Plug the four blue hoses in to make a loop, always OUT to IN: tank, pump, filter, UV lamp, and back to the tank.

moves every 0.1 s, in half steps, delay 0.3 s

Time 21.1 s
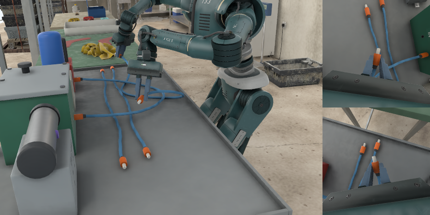C522 R441605684467590528568502573018e493536734 L477604523483591462404493525018e544557493

R470502454498466501500 L449500583503536505500
R468502455496466501500 L449500583502536508500
R468504455496466501500 L449498583504536507500e455504532
R468506457498466501500 L451498583503536505500e453496535
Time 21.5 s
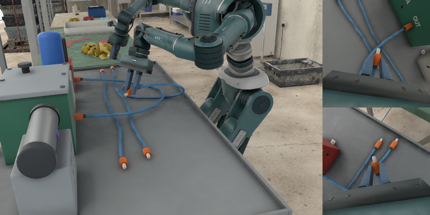C522 R434604674461590518547503588018e488535730 L466604541471591472415489551018e532560499

R468508457498466501500 L451500583503536505500
R466510457498466501500 L452500585503536505500
R467510459498466501500 L450500585503536505500
R467512461498466501500 L449500583504536507500
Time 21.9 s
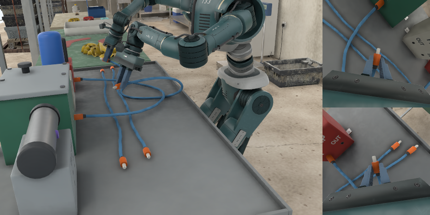C522 R427605665457590506523504597018e485536726 L455604559461590483433484572018e521560507

R466516463498466501500 L446506578504536507500
R463518462498466501500 L439512576503536505500e465504548
R464522464498470501500 L431522569503532505500e465506555
R461526469499478498500 L423530561503522503500e465508563
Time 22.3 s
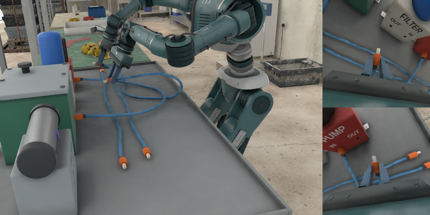C522 R419608656456590494497506600018e481537722 L443604578454589497456480588018e511562517

R462526473500488500500 L423538545502512501500
R465524478 L430540526501504502500
R475520484 L447536510
R483512490 L464526503
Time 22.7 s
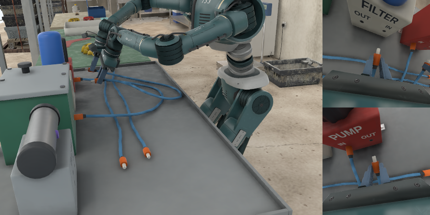C522 R411613648459590485477506597018e477540715 L428610592453588509476478595018e503563529

R491506496500500500500 L481514499
L494504500
R500500500
hold
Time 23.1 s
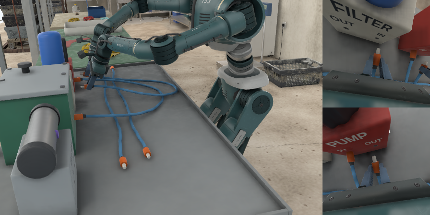C522 R405617645459590484477506597018e473543709 L417616595453588509477478595018e499566540

hold
R500500500501500496500
R500498500502500491500
R501498502502500485500
R501498502503498481500
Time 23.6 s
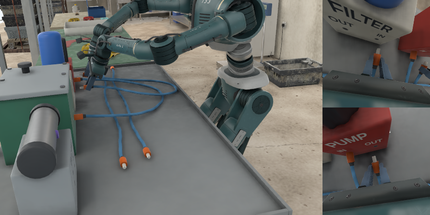C522 R405617645459590484476506597018e473543709 L417617595452587509477478595018e499566540

R502498499505498480500
R501498498506498482500
R502500499503500487500
R500500500502500491500
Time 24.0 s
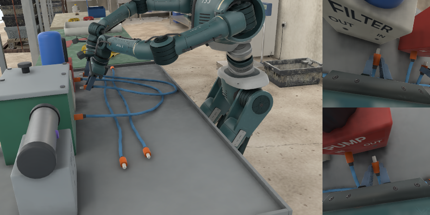C522 R405616645470594486477507597018e472543706 L417617594452587509477478595018e499566540

R498500501501500496500 L500500500
hold
hold
hold
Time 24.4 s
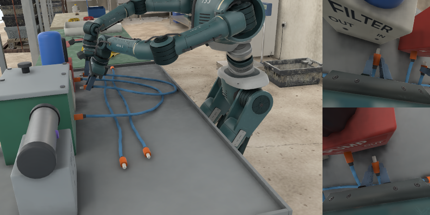C522 R405616645478597489476506597018e470544701 L417617594452587509477478595018e499566540

R489498505 L494504491
R478498510 L485506483
R473500507 L480506485
R473502501 L479504491
R477500498 L480500493
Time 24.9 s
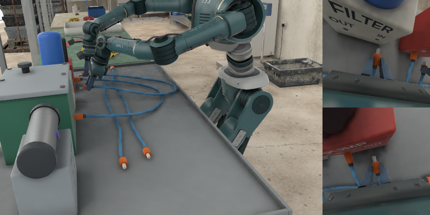C522 R404616646478597489477506597018e470544701 L416617594452587509477478595018e499566540

R478500495 L478498493
R476500494 L473498492501500502500
R471500493499500502500 L473500491501498502500
R465498493498502509500 L468502488499498504500
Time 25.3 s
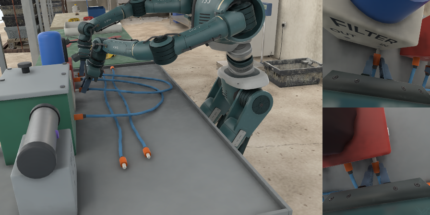C522 R398616646479597489477506597018e469546696 L412618591453588509477478595018e498566542

R461498492497502511500 L467502484498498507500
R454498491495502514500 L462502481498496509500
R450498490496502516500 L466502480
L464502480
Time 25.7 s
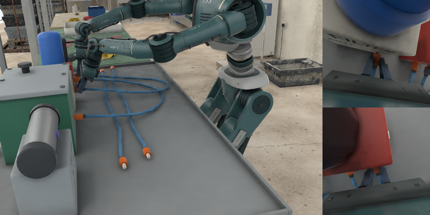C522 R396616646480597489477506597018e468547691 L408618590453588509477478595018e497566546

R461502492 L466502482
R476502496498502507500 L476502488500496506500
R489502497499500502500 L488500495499498504500
R498504501500500500500 L498500501501498502500e499494490
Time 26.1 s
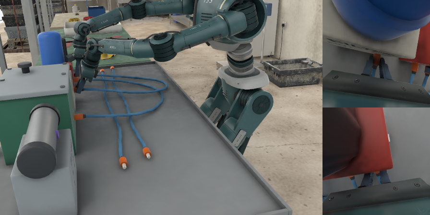C522 R394616645478597489477506597018e468548689 L407618590453588509477478595018e497566548

R506504500502500499500 L505500503500500500500
R506504500 L505500505
R506504500499498498500
hold
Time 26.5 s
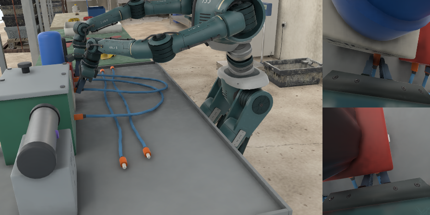C522 R394616645479597489477506597018e467547691 L407618590453588509477478595018e497565546

L505500505501500498500
hold
R508504500501500498500
hold
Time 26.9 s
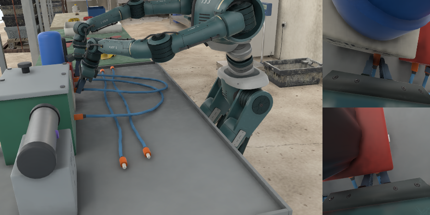C522 R394616645479597489477506597018e468547692 L407618590452588509477478595018e497565545

L507500504
R508504500501500498524 L507500504499500498524
R506502500 L505500503
R502500499 L500498500
R496496499499500498500 L497500497502500499500
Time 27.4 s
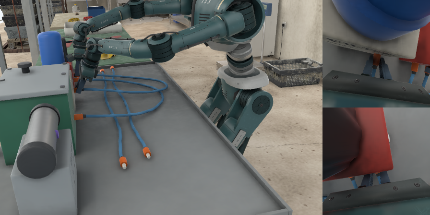C522 R394616645478597489477506597018e468547691 L407618590453588509477478595019e497565546

R498494501 L498498499
R505484503501500502500 L504490499
R514470505 L513476501501500502500
R526448514499500502500e512458546 L527458499
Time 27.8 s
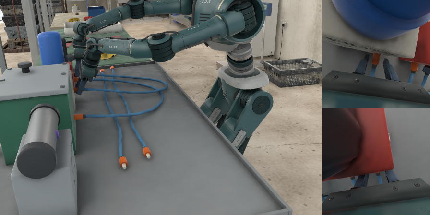C522 R394616645480597489477506597042e468547691 L407618590453588510477477595042e497565546

R539432529 L538442494500498500500
R545432553500506500500 L552438485499494498500
R543444571502514501500 L559444474499488496500e517472446
R537462577503524503500 L557460467497476497500
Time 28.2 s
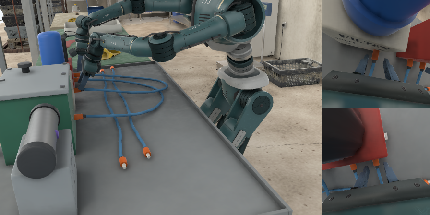C522 R398607647478597489477506597042e469542696 L411611590452587510477477595042e498564542

R529478579505532503500 L556474461497466495500
R521494579505536503500 L553486455496464493500
R516500578505538503500 L548492455496462493500
R516504578505538503500 L548498453497462495500
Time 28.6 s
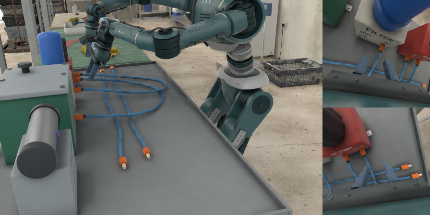C522 R407596663475597493490505599042e476534713 L424600584453588502464479591042e501558531

R516506578505538503500 L547500451497462495500
R516504578505536505500 L549504450496462493500e516498475
R516504578505536505500 L550506452496462493500e515496478
R516506578505538505500 L547506451496464493500
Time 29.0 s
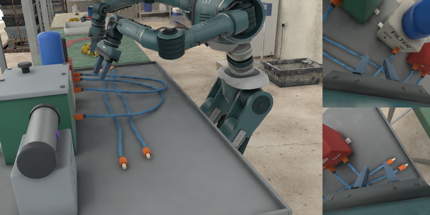C522 R411597680472596504518502598042e483533724 L435598574458590487439483577042e505558524

R516506578505538503500 L547506451496464493500
R518506578505536503500 L548506453497462495500
R518504578505536505500e529500525 L548504453497462495500
R518506578503536505500 L550506452496464493500e518484475
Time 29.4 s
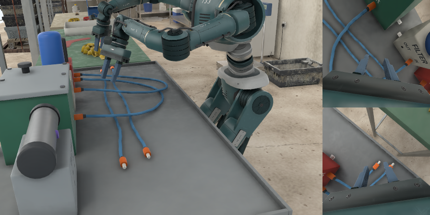C522 R414598697472595515545499589042e490534731 L446599563468591474419488558042e508558519

R518506578503536505500 L550508452496464493500e518466473
R518508578505538503500 L550508452497462495500e518464475
R518508578505538503500 L550510454497462495500e519466477
R520510576505536505500 L548512455496464493500e521464476
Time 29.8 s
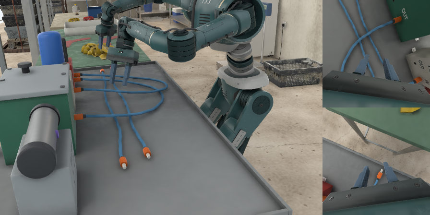C522 R418599714474593525568499573042e496535737 L456600552480591465406492533042e512557514

R520512577505536505500 L549514456496464493500e521474478
R520516577505536503500 L551514456497462495500e522480480
R520518577505536503500 L550518454497464495500e527486477
R519520574505528503500 L546518455497474495500
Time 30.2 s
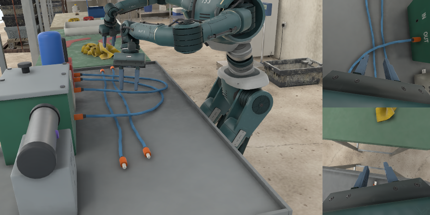C522 R422601731480592535586500551042e501537741 L467603542495591458400497505042e517549508

R518522568503518503500 L543518460499484496500
R513518550 L532516471499492498500
R508510531 L520510480
R502506516 L508504492
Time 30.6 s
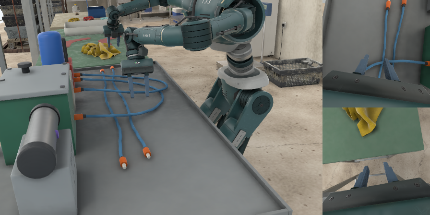C522 R426605748487590541595500530042e504539743 L478607533508590457402500482042e523547503

L501502498
hold
L500500500
hold
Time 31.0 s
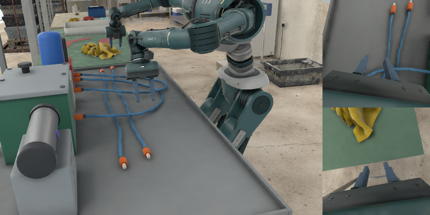C522 R428608754487590541596501528042e507541745 L482608529509590457402501480042e528548500

B500503500
B501507500
B503512500
B504518501
B504523501
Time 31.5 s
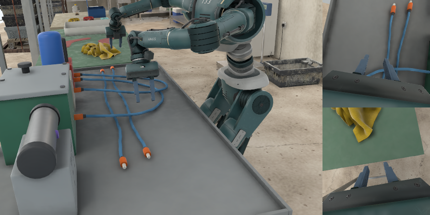C522 R428608754487590541596501528042e507541745 L482608529509590457402501480042e528548499

B505526501
B506529500
B507532501
B507535501
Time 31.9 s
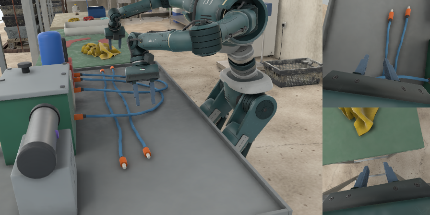C522 R428608745487590541596501528042e507541737 L482608520509590457402501480042e528548492

B507536501
B507536501
B507536501
B507535501
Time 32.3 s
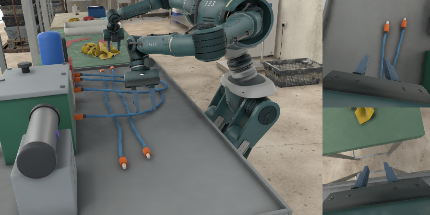C522 R428608730487590542596501529042e507541723 L483608505510590457402501480042e529548478

B507533501
B507530501
B506527500
B505524500
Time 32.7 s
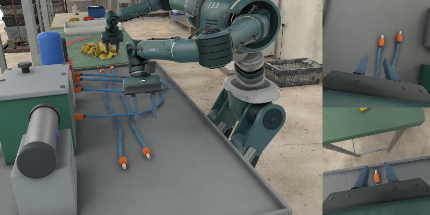C522 R428607713486590542596501529042e507541706 L484608488510590457402501479042e530548461

B503519501
B502514501
B502509500
B501504500
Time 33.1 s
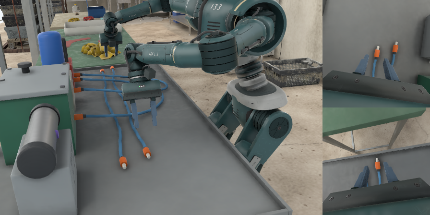C522 R428607701486590542596501529042e507541694 L484608476510590457402501479042e530548449

hold
hold
hold
hold
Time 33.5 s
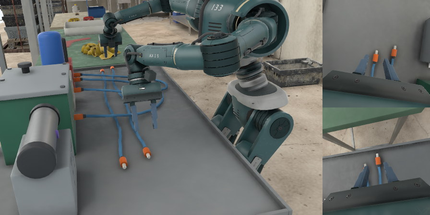C522 R428608697486590542596501529042e507541689 L484609473510590457402501479042e531548444

R501508502 L500508500
R500516506500502500500 L499516498
R499530511500504500500 L497530497
R499542511500506500500 L497542497
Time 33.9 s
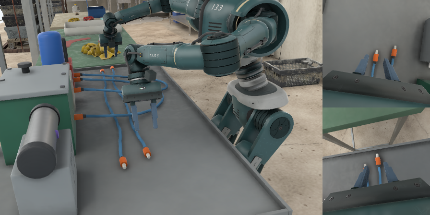C522 R428608698486590541596501529042e507541689 L485609473510590457402501479042e531548444

R500548515500508500500 L499546496
R500546515500508500500 L499546496500498500500
R499542511500506500500 L497542497
R500538506 L498538499
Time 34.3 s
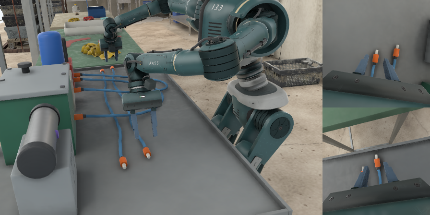C522 R428615700488590542597501526042e506542688 L484616473510590457402501479042e531551445

R499530504 L500528500
R501522504 L501522502
R501516502 L500514500
R500510500 L499510498
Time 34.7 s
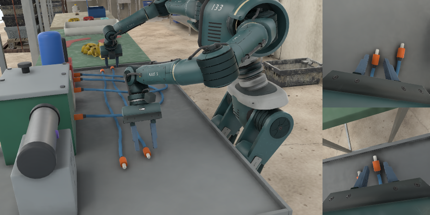C522 R428624702490590542598501522042e502544686 L484625472511590457402501478042e530555446

R500504500
R500502500500502500500 L500502500
hold
hold
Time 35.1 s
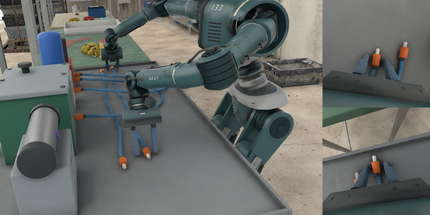C522 R428627703490590542598501522042e501545685 L484628472510590457402501478042e530557446

R500500500500500500460 L500500500500500500460
R500500500500500500460 L500500500500500500460
R500500500500500500461 L500500500500500500461
hold
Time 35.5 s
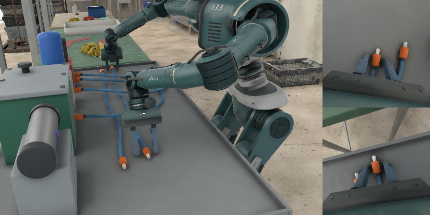C522 R428628703490590542598501521042e501545685 L484628472510590457402501478042e530557446

hold
hold
R500496500 L501498502
R502484501 L501492502
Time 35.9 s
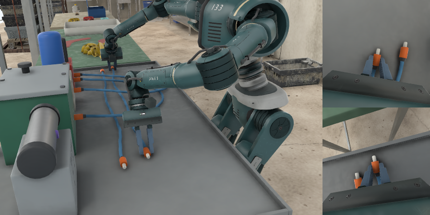C522 R428628703490590542598501521018e501545685 L484628472510590457402501478018e530557446

R508468500 L499484504e498484499
R523446494 L498472507
R537428484500496500500 L496460509500504500500
R548430463500488500500 L496450507499512498500
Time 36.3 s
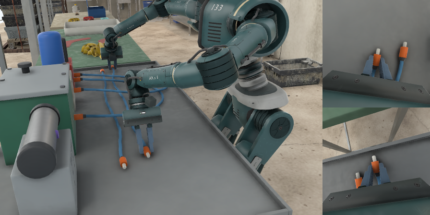C522 R428625703490590542598501521018e501545686 L484627472510590457402501478018e530557446

R553442441500480500500 L494448502499520498500
R546460422499472498500 L492452494499528496500
R535474412498464499500 L490454486497534497500
R527486406498462499500 L489460474497536497500
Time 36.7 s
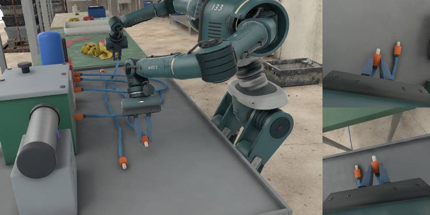C522 R437611697487590542596502527018e513544692 L483617473508589456401501484018e529552446

R523492403498462499500 L489468466497536495500
R516494401499462498500 L490476461498536494500
R509494399499462498500 L489482457499536496500
R505496398498462499500 L488488454497536497500
